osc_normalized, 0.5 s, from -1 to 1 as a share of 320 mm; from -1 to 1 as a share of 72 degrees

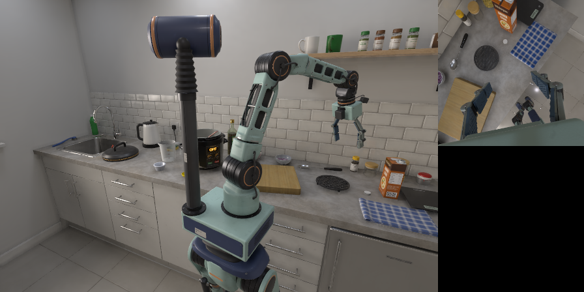R 510 -269 343, 26 -14 -95, -49 -87 0, 103. Base. Camera -586 -348 653, 77 55 -33, 58 -81 -2

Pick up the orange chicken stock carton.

[0.000, 0.000, 0.000, 0.000, 0.000, 0.000, -0.49, 0.109, -0.184, -0.001]
